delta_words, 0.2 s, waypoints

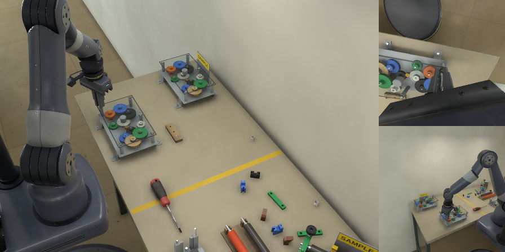R -324 992 1140, 0 100 -1, -82 0 58, 8. Base. Camera 1907, 0 70 72, 100 1 0

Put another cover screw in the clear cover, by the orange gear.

R down 4 close 8 B500500500
